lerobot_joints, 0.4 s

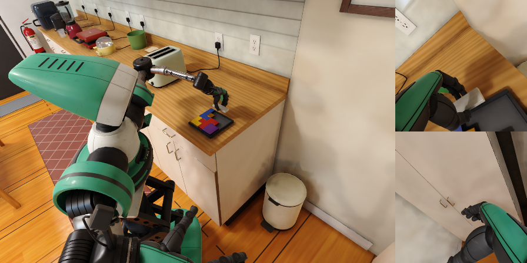R joints 24 44 54 141 -106 104 -87, 361 -350 330, 65 68 -36, 69 -72 -12, 96, tips 15 -12 123, 21 106 124, 4 106 125, -13 107 122, -28 104 102. L joints 77 98 -71 132 54 -82 83, 407 419 63, 1 2 -100, -71 -71 -2, 24, tips 15 -26 124, 24 -65 126, 6 -65 125, -10 -43 56, -22 -42 51. Torso joints 248. Base. Camera 380 -525 737, -9 75 -66, 99 2 -11
{"right_j1.pos": 23.7, "right_j2.pos": 44.1, "right_j3.pos": 54.0, "right_j4.pos": 141.3, "right_j5.pos": -106.2, "right_j6.pos": 104.3, "right_j7.pos": -87.3, "right_grip.pos": 100, "right_thumb_x.pos": 14.9, "right_thumb_y.pos": -12.1, "right_thumb_z.pos": 123.1, "right_index_x.pos": 21.1, "right_index_y.pos": 105.7, "right_index_z.pos": 124.2, "right_middle_x.pos": 3.9, "right_middle_y.pos": 106.3, "right_middle_z.pos": 125.3, "right_ring_x.pos": -12.5, "right_ring_y.pos": 106.7, "right_ring_z.pos": 121.6, "right_little_x.pos": -28.1, "right_little_y.pos": 104.4, "right_little_z.pos": 102.2, "left_j1.pos": 77.4, "left_j2.pos": 98.2, "left_j3.pos": -70.9, "left_j4.pos": 132.4, "left_j5.pos": 54.1, "left_j6.pos": -82.3, "left_j7.pos": 82.8, "left_grip.pos": 25, "left_thumb_x.pos": 15.0, "left_thumb_y.pos": -25.6, "left_thumb_z.pos": 124.2, "left_index_x.pos": 23.7, "left_index_y.pos": -64.9, "left_index_z.pos": 125.7, "left_middle_x.pos": 6.2, "left_middle_y.pos": -65.1, "left_middle_z.pos": 125.4, "left_ring_x.pos": -10.5, "left_ring_y.pos": -43.3, "left_ring_z.pos": 55.8, "left_little_x.pos": -22.1, "left_little_y.pos": -42.0, "left_little_z.pos": 51.0, "t1.pos": 248.1, "forward.pos": 0.0, "left.pos": 0.0, "turn_left.pos": 0.0}

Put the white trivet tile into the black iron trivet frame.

{"right_j1.pos": 23.5, "right_j2.pos": 43.9, "right_j3.pos": 54.0, "right_j4.pos": 141.4, "right_j5.pos": -106.3, "right_j6.pos": 104.3, "right_j7.pos": -87.5, "right_grip.pos": 100, "right_thumb_x.pos": 14.9, "right_thumb_y.pos": -12.0, "right_thumb_z.pos": 123.1, "right_index_x.pos": 21.1, "right_index_y.pos": 105.6, "right_index_z.pos": 124.3, "right_middle_x.pos": 3.9, "right_middle_y.pos": 106.3, "right_middle_z.pos": 125.3, "right_ring_x.pos": -12.6, "right_ring_y.pos": 106.7, "right_ring_z.pos": 121.6, "right_little_x.pos": -28.1, "right_little_y.pos": 104.3, "right_little_z.pos": 102.2, "left_j1.pos": 81.4, "left_j2.pos": 99.0, "left_j3.pos": -76.3, "left_j4.pos": 136.2, "left_j5.pos": 53.3, "left_j6.pos": -81.4, "left_j7.pos": 83.0, "left_grip.pos": 10, "left_thumb_x.pos": 17.0, "left_thumb_y.pos": -40.7, "left_thumb_z.pos": 120.1, "left_index_x.pos": 22.9, "left_index_y.pos": -56.4, "left_index_z.pos": 122.7, "left_middle_x.pos": 5.6, "left_middle_y.pos": -57.8, "left_middle_z.pos": 122.4, "left_ring_x.pos": -10.7, "left_ring_y.pos": -43.6, "left_ring_z.pos": 55.5, "left_little_x.pos": -21.4, "left_little_y.pos": -41.2, "left_little_z.pos": 50.9, "t1.pos": 248.9, "forward.pos": 0.0, "left.pos": 0.0, "turn_left.pos": 0.0}
